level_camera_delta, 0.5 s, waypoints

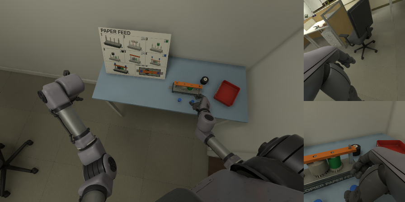R 265 835 283, -39 80 45, 74 -2 67, 36, tips 15 22 124, 23 72 125, 5 72 125, -11 40 66, -27 38 59. L -402 648 195, -7 99 12, 88 0 48, 96, tips 15 12 123, 26 -105 124, 5 -106 125, -16 -106 122, -40 -102 103. Base. Camera 887, 0 95 31, 100 0 0

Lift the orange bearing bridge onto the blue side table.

R482441545481457459502t500499500i500501500m500501500r500500500l500500500 L500500500 B500500500
